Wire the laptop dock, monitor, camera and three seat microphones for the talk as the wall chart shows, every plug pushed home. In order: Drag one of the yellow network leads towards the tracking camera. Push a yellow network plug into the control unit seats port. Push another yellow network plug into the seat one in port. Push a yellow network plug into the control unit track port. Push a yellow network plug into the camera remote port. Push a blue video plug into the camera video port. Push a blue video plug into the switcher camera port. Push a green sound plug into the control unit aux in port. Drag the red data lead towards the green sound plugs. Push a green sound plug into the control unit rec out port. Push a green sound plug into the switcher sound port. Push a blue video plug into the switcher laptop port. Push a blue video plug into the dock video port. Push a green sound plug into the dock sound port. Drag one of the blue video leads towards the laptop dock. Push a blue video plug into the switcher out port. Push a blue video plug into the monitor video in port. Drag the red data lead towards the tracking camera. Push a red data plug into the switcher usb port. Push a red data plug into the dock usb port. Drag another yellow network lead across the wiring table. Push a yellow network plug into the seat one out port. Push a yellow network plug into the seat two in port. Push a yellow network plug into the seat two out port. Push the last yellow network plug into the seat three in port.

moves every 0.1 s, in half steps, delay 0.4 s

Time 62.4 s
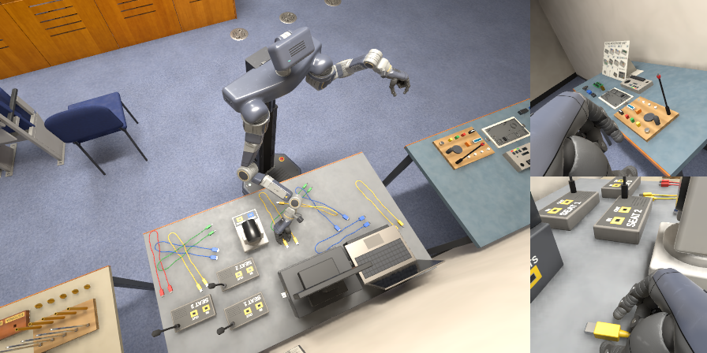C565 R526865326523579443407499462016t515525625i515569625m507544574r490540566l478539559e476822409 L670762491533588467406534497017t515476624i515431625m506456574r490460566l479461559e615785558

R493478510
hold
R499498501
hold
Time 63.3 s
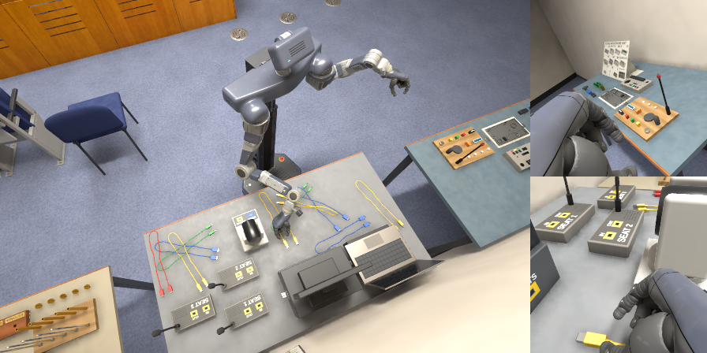C565 R524855331523579443407499462016t515525625i515569625m507544574r490540566l478539559e474823413 L670762491533588467406534497017t515476624i515431625m506456574r490460566l479461559e615785558

R496514499505494494500
hold
hold
hold
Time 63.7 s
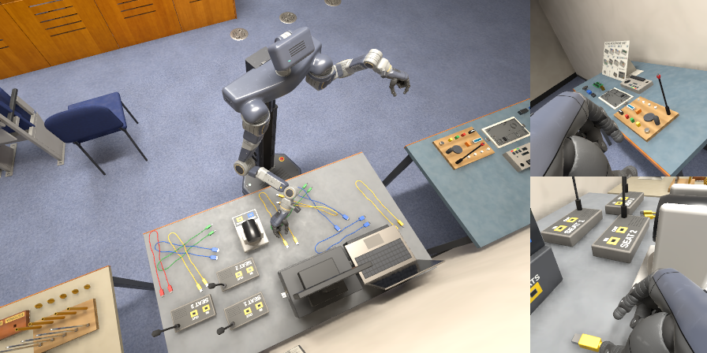C565 R522854333526578443411497454016t515525625i515569625m507544574r490540566l478539559e471825421 L670762491533588467406534497017t515476624i515431625m506456574r490460566l479461559e615785558

hold
hold
hold
hold
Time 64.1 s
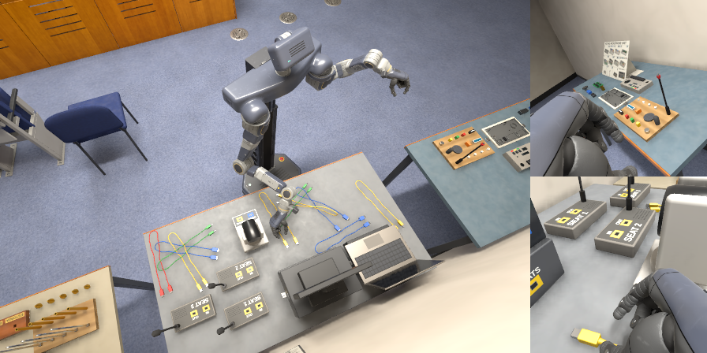C565 R522856332530579446412500452016t515525625i515569625m507544574r490540566l478539559e470825421 L671762491533588467406534497017t515476624i515431625m506456574r490460566l479461559e615785558

hold
R505520488
R513538477
R516540474
R512532478
R508526483
